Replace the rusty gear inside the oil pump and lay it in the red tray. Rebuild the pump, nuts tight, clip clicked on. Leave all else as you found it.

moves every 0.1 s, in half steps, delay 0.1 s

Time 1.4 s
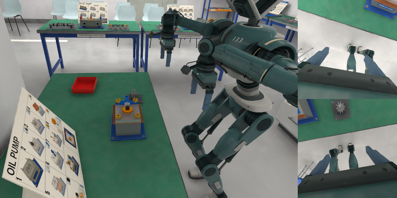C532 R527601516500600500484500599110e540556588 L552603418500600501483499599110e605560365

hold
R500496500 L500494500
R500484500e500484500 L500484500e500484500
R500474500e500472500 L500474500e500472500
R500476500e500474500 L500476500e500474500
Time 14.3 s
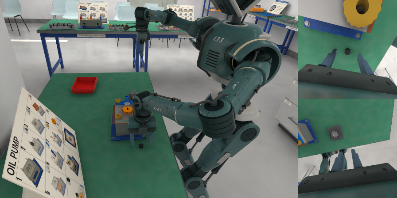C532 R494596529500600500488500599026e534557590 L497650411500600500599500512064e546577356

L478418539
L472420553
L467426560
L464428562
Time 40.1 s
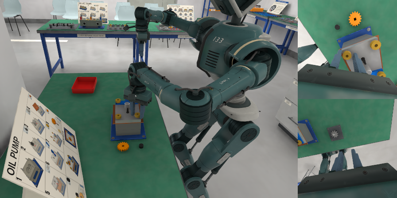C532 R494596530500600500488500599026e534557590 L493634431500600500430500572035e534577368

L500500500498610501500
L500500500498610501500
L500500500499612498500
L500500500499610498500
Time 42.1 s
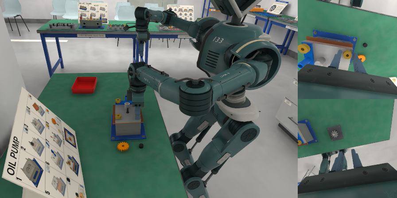C532 R494596530500600500488500599026e534557590 L493634431500600500476500403035e533569368

L500500500500542500500
hold
L500500500
hold
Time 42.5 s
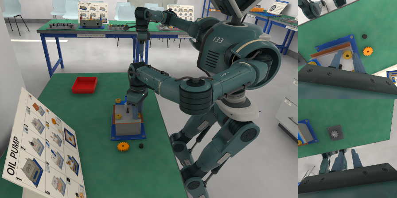C532 R494596530500600500488500599026e534557590 L493634431500600500458500409035e533569368

hold
L500500500500500500465
hold
hold
hold
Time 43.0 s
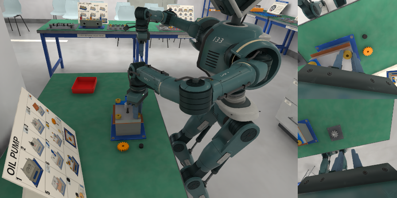C532 R494596530500600500488500599026e534557590 L493634431500600500458500409024e533569368

L500500500500492500500
L500500500500454500500
L500500500500412500500
L500500500500392500500
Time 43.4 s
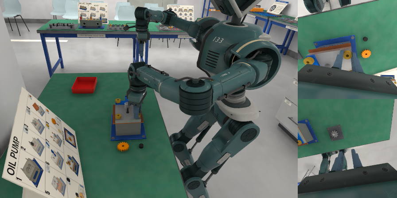C532 R494596530500600500488500599026e534557590 L493634431500600500491500400024e533570368

L500498500500390500500e500500500
L500498500500390500500
L500498500500390500500
L500498500501388502500
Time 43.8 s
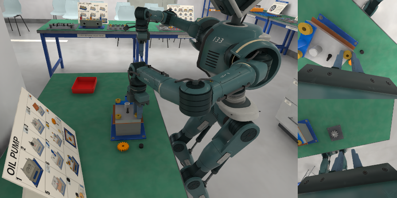C532 R494596530500600500488500599026e534557590 L493633431500600499574500433024e533571368

L500498500501388502500e500498500
L500498500502388499500
L498498501503390500500
L498498501501388502500
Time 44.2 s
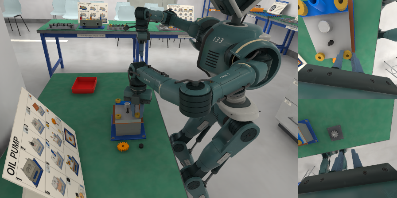C532 R494596529500600500488500599026e534557590 L493633431500600500599500510024e533572368

L498498501500388500500
L498496501500390500500e500502500
L498496501501390502500
L498496501501390502500
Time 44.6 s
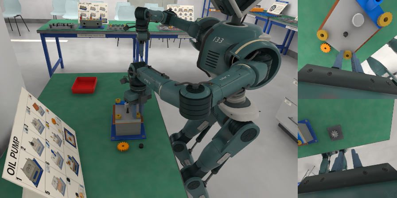C532 R494596530500600500488500599026e534557590 L493633431500600499567500574024e533573368

L498496501501390502500e502502499
L497496500501388502500
L497496500501390502500
L497496500501390502500
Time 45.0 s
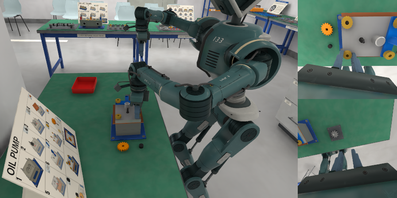C532 R494596530500600500488500599026e534557590 L493633431500600499491501600024e534575368

L497496500501388502500e500502500
L497494500501388502500
L499498498500390500500
L499500498500390500500
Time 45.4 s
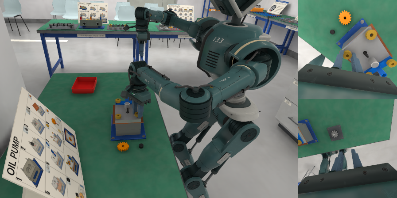C532 R494596530500600500488500599026e534557590 L493633431500600499420501560024e534576368

L500500500501396502500e503504497
L500500500501434502500
L500500500
hold
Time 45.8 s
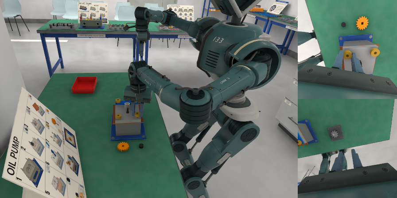C532 R494596530500600500488500599026e534557590 L493633431500600500401500515024e534577368

L500500500500500500500
L500498500
L500486500
L500474497500504500500
L505470488500522500500
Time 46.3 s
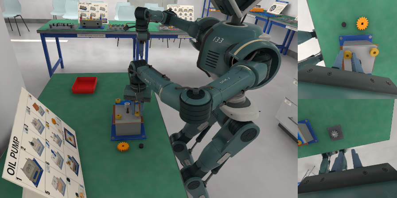C532 R494596530500600500488500599026e534557590 L493630431499600500401499516024e534576368

L511476472499546498500
L518494456499574498500
L523514444500596500500
L525528437500608500500e549498450
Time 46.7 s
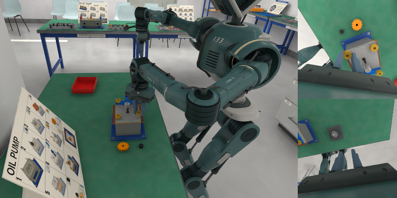C532 R494596530500600500488500599026e534557590 L497629421500600500429500570024e540574361

L525532437500610500500e549498456
L525532437497612500500e549496458
L526532435497612500500
L526532435499612498500
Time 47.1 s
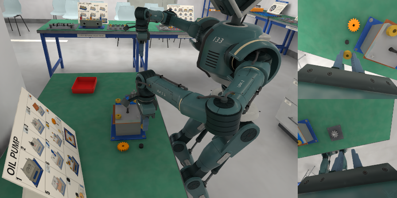C532 R494596530500600500488500599026e534557590 L501635408500600500493500600024e551574352

L526540435499610498500
L520558443500598500500
L516574454500580500500
L511578472498548501500
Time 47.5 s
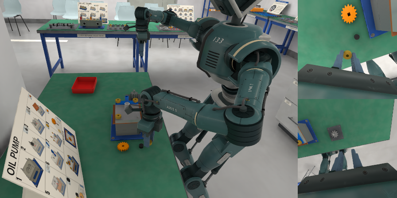C532 R494596530500600500488500599026e534557590 L506647396501600500561500579024e560577346

L505570490498518501500e500514503
L500548500500504500500e494510505
L498526501
L500512500
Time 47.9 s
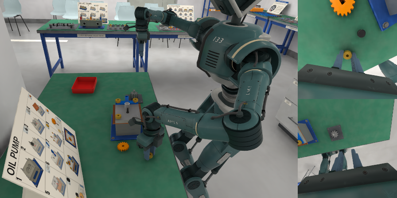C532 R494596530500600500488500599026e534557590 L506658395501600500567500574024e560580347

hold
hold
L502504499500500500516
hold
hold
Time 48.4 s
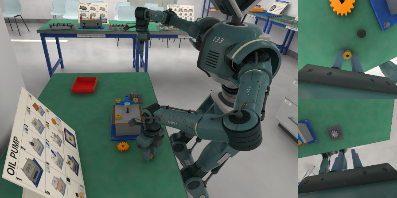C532 R494597530500600500488500599026e534557590 L507659395500600500568500574036e560580347

hold
L498496501
L498484501
L498468501
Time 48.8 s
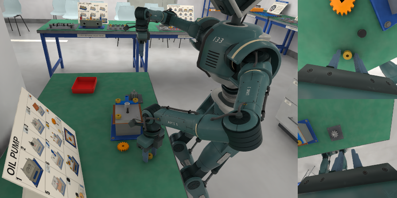C532 R494596530500600500488500599026e534557590 L506658395500600500567500574040e560579347

L498444504500504500500
L493426514500514500500
L480420533500538500500
L467428554499564498500
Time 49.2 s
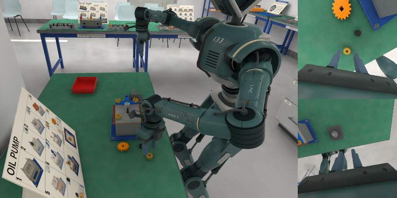C532 R494596530500600500488500599026e534557590 L505645397500600500573500568040e558575347

L456440569497584500500e433480539
L453450577498592501500e427480550
L451456578500596500500e429478553
Re501500502 L450458580500598500500
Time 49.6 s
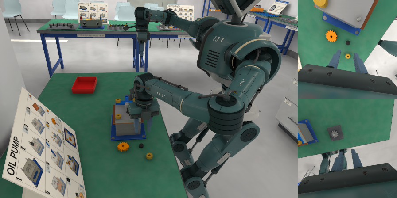C532 R494596530500600500488500599026e534557590 L496633412500600499599500512040e543570357

L450456580500598500500
L450456583500598500500
L451460581500598500500
L450458580500598503500
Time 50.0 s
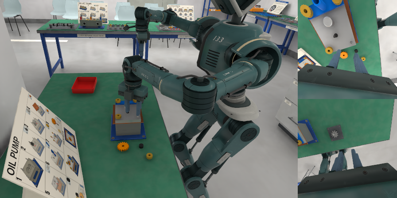C532 R494596530500600500488500599026e534557590 L485623430501600500581499441040e530566373

L451456581500598503500
L451460581500598500500
L451474578498596501500
L455490573500592503500
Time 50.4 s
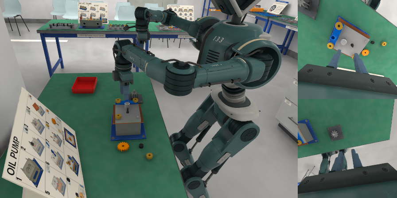C532 R494596530500600500488500599026e534557590 L475615448501600500521500402040e521563392

L465522554501568502500
L477552535500544500500
L489576515498522501500e497528521
L495582504
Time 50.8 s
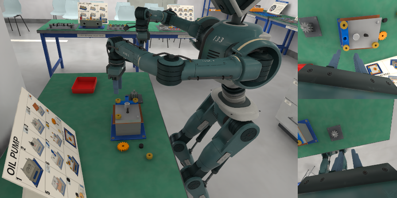C532 R494596530500600500488500599026e534557590 L468621459501600500476500403040e518567403

L499564498
L500540497
L502518499
hold
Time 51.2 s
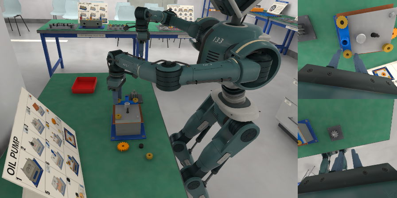C532 R494596530500600500488500599026e534557590 L468633459500600499475499403040e519572403

L500500500
hold
L500500500500500500460
L500500500
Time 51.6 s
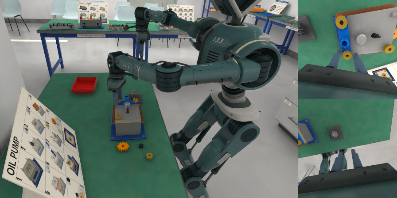C532 R494596530500600500488500599026e534557590 L468633459500600499475499403035e519572403

hold
hold
hold
hold
L499500498500492500500
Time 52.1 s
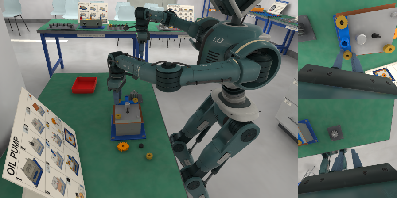C532 R494596530500600500488500599026e534557590 L468633459500600499475499403024e519572403

L499500498500454500500
L499500498503412500500
L500500500503392500500e500500497
L500500500502390499500
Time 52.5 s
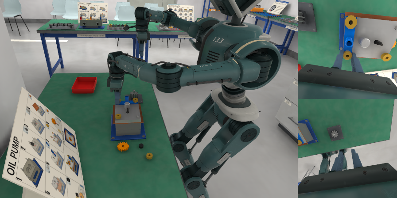C532 R494596530500600500488500599026e534557590 L468633459500600500529500404024e519572403

L500500500502390499500
L498500501501388502500
L498500501501388502500e500500500
L498500501503388500500
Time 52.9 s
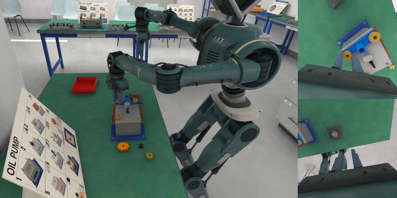C532 R494596530500600500488500599026e534557590 L468633459500600499585499447024e519573403

L498500501503388500500
L498500501501390502500
L498500501501388502500e498502501
L497500503501388502500
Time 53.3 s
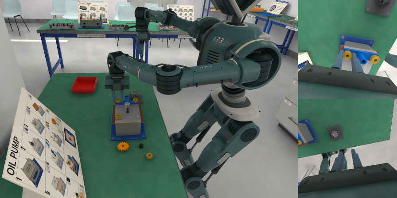C532 R494596530500600500488500599026e534557590 L469633459501600499593500538024e519574403

L497500503501390502500
L496500501501390502500e498498501
L496500501501390502500
L496500501501388502500
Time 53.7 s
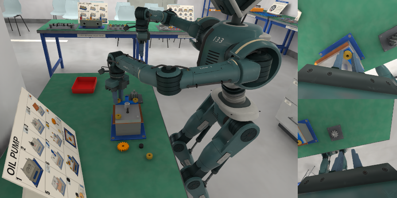C532 R494596530500600500488500599026e534557590 L469633459501600499535500594024e519574403

L496500501501388502500
L496500501501390502500
L496500501501388502500e500502500
L496500501501388502500
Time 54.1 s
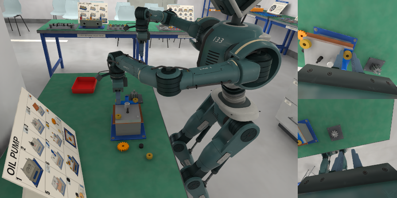C532 R494596530500600500488500599026e534557590 L469633459501600499464501593024e519576403

L497500500501388502500
L496500498500390503500
L496500498500390503500e500502500
L497500500501398502500
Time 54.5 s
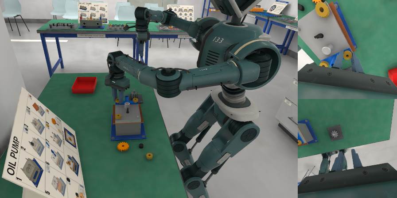C532 R494596530500600500488500599026e534557590 L469633459501600499407501536024e519577404

L497500500501434502500
hold
L499500498500496503500
hold
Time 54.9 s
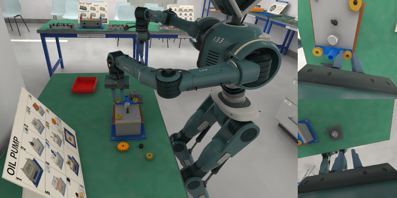C532 R494596530500600500488500599026e534557590 L469633459501600500400501497024e519578404

hold
L499500498501502502510
hold
hold
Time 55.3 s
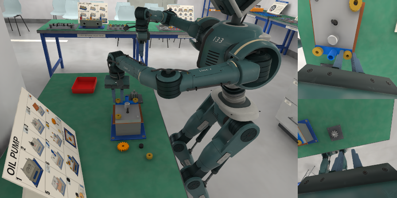C532 R494596530500600500488500599026e534557590 L468633459500600500400500497029e519578403

L498500501498500501500
L498500501498506501500
L501500502500546500500
L500500500500588500500
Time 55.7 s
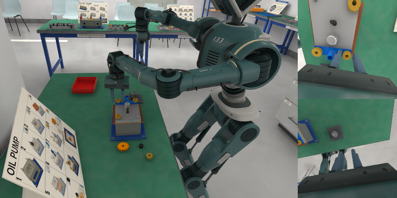C532 R494596530500600500488500599026e534557590 L468633459500600500400500504034e519578403

L500500500500608500500e497490500
L500500500499610498500
L500500500497610500500
L500500500498612501500
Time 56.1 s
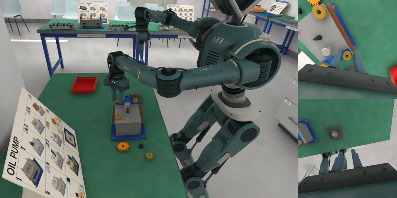C532 R494596530500600500488500599026e534557590 L468633459500600500432500574034e519576403

L500500500500612500500e499492498
L500500500500610500500
L500500500498610501500
L500500500497610500500e500490500
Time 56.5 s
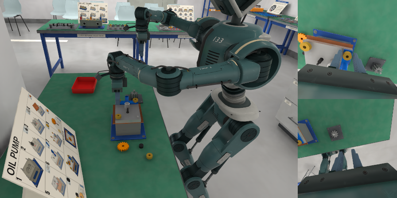C532 R494596530500600500488500599026e534557590 L468633459500600500519500598034e519575403

L500500500499612498500
L500498500500610500500
L500500500500610500500
L500500500498610501500e497492503
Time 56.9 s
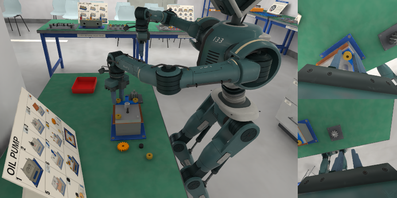C532 R494596530500600500488500599026e534557590 L468633459500600500580500561034e519574403

L501500502498610501500
L500500500498612501500
L499502498497612500500
L500500500499612498500
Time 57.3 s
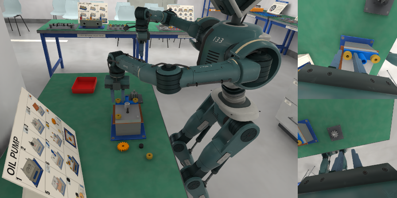C532 R494596530500600500488500599026e534557590 L468633459500600500598500482034e519573403

L501500502500612500500e500494497
L500500500500612500500
L499500498498610501500
L500500500498610501500e500494497
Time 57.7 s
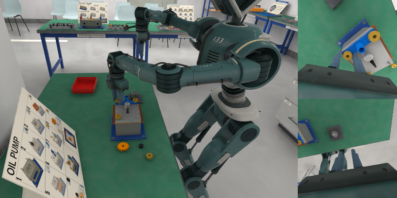C532 R494596530500600500488500599026e534557590 L468633459500600500553500415034e519573403

L500500500500612500500
L500498500500604500500
L500500500500564500500
hold
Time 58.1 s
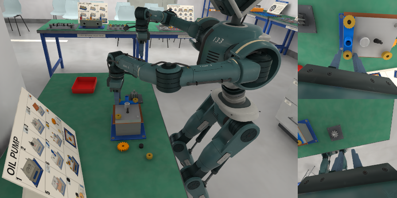C532 R494596530500600500488500599026e534557590 L468633459500600500476500403034e519572403

hold
hold
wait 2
L501500502
hold
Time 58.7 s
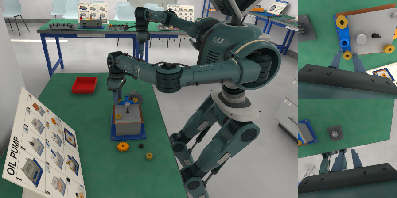C532 R494596530500600500488500599026e534557590 L468633459500600500475500403034e519572403

hold
hold
L500500500500500500466
hold
hold
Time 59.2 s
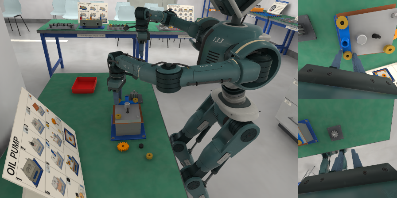C532 R494596530500600500488500599026e534557590 L468633459500600500475500403025e519572403

hold
hold
hold
L500500500500476500500
L500500500500432500500e500494500
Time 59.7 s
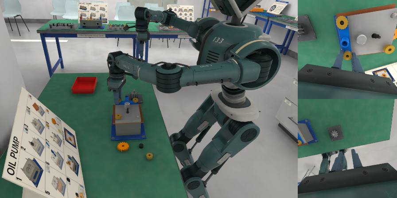C532 R494596530500600500488500599026e534557590 L468633459500600500482500402024e519572403

L501500502500400500500
L501500502500390500500
L501500502500390500500
L500500503503390500500e498500501
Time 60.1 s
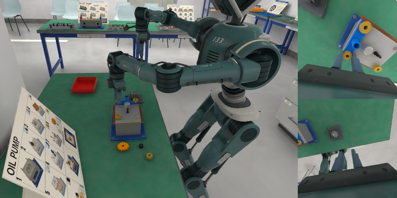C532 R494596529500600500488500599026e534557590 L468633459500600499557499418024e519573403

L500500503503390500500
L500500503503388500500
L500500503503388500500
L500500503501390502500
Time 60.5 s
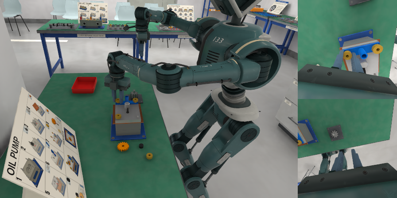C532 R494596529500600500488500599026e534557590 L469633459500600499599500487024e519573403

L500500503501390502500e500500500
L500500503501388502500
L500500503501390502500
L497498503501388502500e502502499
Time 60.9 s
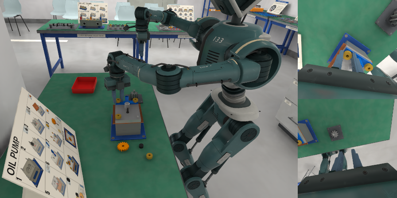C532 R494596529500600500488500599026e534557590 L469633459501600499570500572024e519574403

L497498503501388502500
L497498503501390502500
L497498503503390503500
L497500503503388503500e500502497
